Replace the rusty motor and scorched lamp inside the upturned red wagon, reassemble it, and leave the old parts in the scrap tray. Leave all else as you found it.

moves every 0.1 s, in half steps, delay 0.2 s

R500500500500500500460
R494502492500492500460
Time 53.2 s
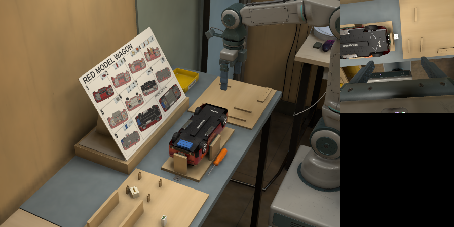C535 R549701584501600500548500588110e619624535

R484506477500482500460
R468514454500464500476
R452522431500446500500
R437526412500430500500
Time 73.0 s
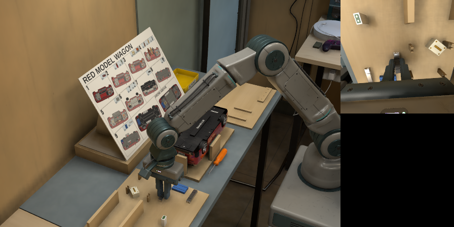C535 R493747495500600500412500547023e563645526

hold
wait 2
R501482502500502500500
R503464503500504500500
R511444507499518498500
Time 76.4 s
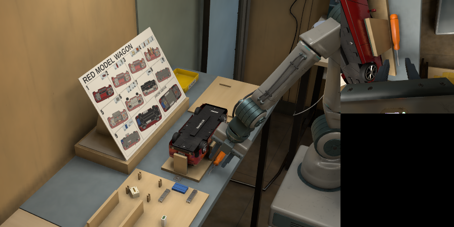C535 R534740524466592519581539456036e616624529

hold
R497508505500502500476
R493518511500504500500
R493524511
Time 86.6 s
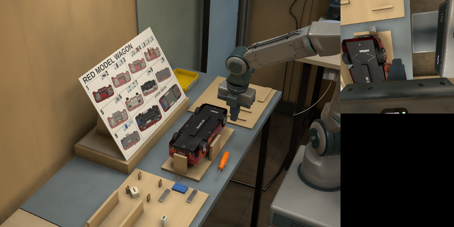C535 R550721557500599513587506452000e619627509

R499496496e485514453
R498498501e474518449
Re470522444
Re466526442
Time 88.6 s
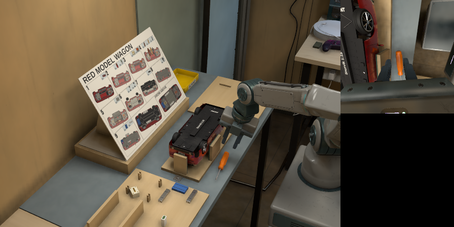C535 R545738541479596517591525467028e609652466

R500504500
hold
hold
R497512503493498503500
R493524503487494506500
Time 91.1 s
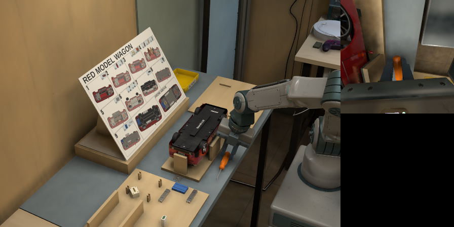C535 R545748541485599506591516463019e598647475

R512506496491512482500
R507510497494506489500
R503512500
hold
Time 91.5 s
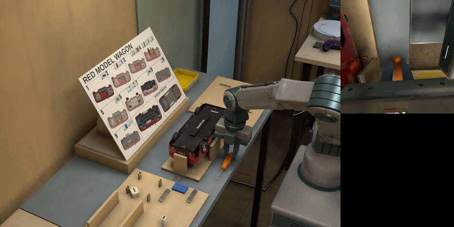C535 R547749540500600500589500454018e592649476

hold
hold
R500486500500500500490
R500466500
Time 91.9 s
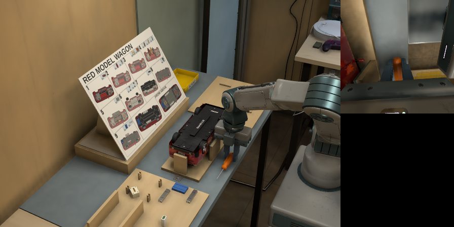C535 R548750540500600500589499454018e591649476

R500448503
R500436510502500499500
R504428530506500498500
R507422553509500495500
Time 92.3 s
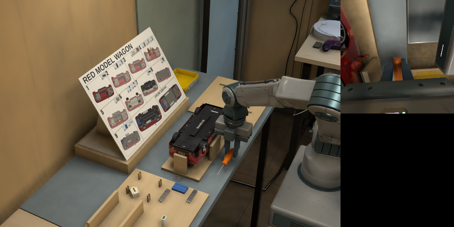C535 R547744540500600500589500454018e594648475

R508414571512500493500
R508410583514500491500
R510420598518500491500
R511438612520500489500
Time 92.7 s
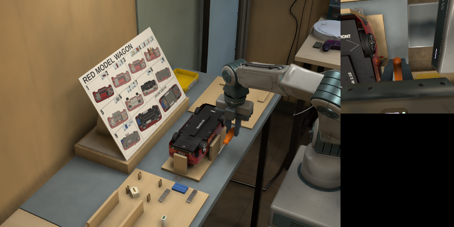C535 R549724552504600507589500454017e595646478

R513456624521500488500
R513468631524500488500
R514472635527500489500
R513474634527500489500
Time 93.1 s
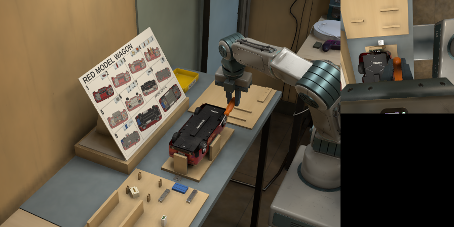C535 R551713572511598518589499454017e587644485

R511482625524500488500
R510496611521500491500
R508524586517500492500
R505552563513500494500
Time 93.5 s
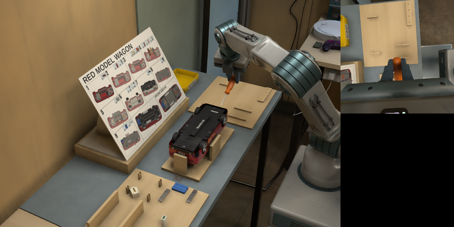C535 R554708603520591536588499453017e572645501

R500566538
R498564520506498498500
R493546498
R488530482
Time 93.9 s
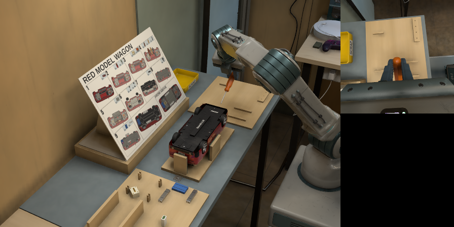C535 R555718615523587543588499453017e564648507

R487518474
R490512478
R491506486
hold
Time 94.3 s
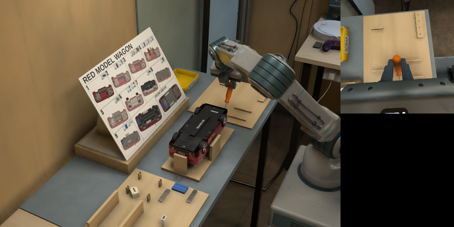C535 R553724612524587544589499454017e563650504

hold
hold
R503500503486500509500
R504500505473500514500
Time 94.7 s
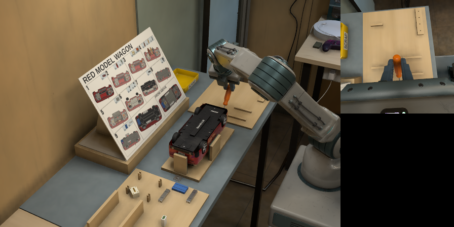C535 R552725610524587544589499454017e563651503

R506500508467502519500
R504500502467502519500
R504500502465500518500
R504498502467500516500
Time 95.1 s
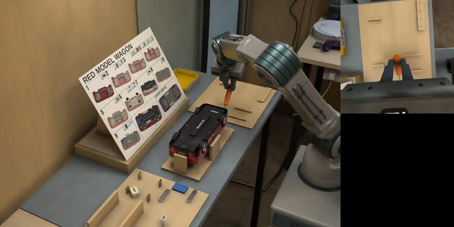C535 R553725611514595527588500453017e571641517

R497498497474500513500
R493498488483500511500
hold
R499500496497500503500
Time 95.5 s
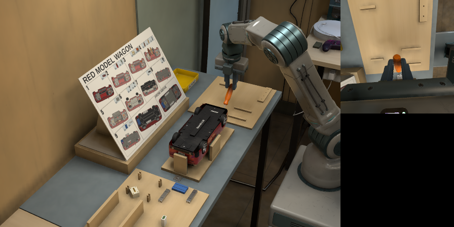C535 R553724611504600507588500453017e576637527

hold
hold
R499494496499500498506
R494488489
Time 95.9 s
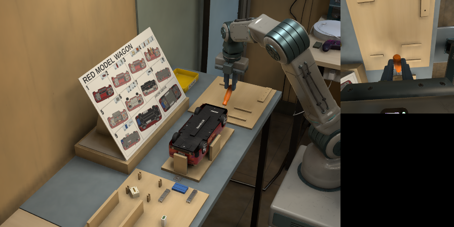C535 R552724610502600504588500453017e576636528

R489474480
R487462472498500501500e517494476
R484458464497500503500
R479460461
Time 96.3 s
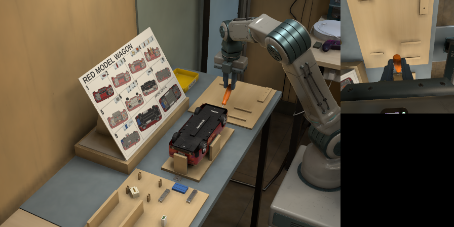C535 R551720607502600504588500453017e578635524

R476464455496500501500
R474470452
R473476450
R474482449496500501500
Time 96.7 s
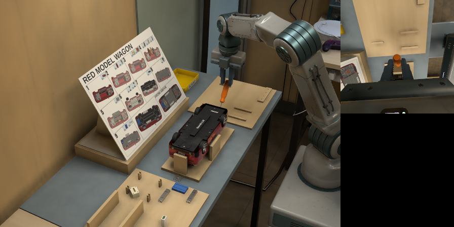C535 R546712598501600502588500453018e583634518

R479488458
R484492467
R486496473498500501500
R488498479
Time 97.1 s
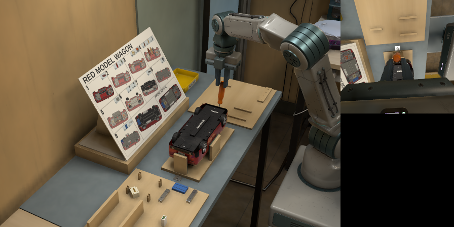C535 R541709589501600500588499453018e585634513

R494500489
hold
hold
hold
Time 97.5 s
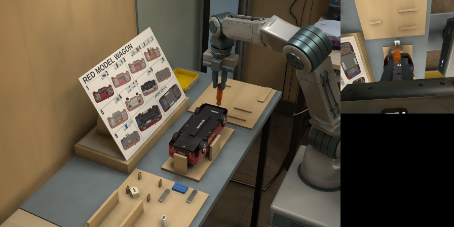C535 R539708585500600500588500453017e586634512

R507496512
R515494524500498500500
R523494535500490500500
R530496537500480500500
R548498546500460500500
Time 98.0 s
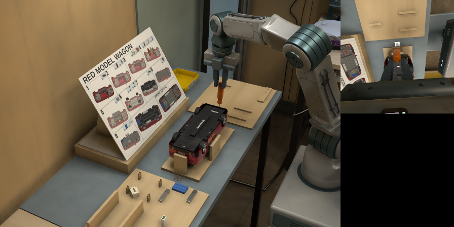C535 R541708588500600500589500454017e586633515

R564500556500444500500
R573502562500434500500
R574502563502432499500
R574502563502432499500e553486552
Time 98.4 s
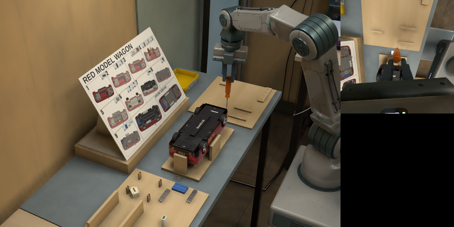C535 R552707599500600499599500485017e597628527

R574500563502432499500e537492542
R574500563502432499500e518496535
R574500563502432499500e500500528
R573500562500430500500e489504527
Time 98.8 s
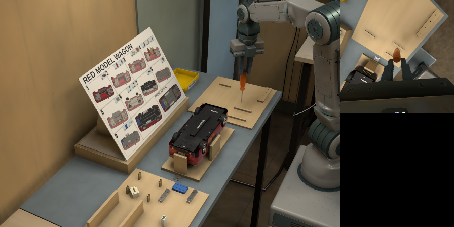C535 R568707612500600500594500535017e605626536

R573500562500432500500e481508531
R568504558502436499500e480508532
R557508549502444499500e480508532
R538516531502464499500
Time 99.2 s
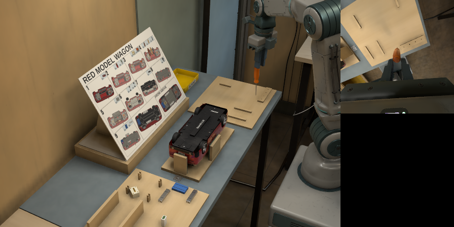C535 R582708623500600499570501571017e603627541

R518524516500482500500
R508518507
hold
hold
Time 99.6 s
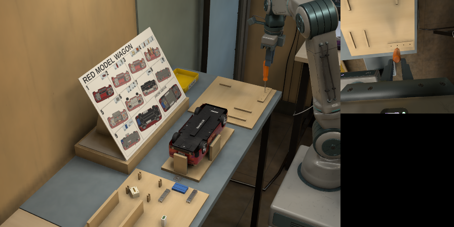C535 R590712631500600499547501588017e599629547

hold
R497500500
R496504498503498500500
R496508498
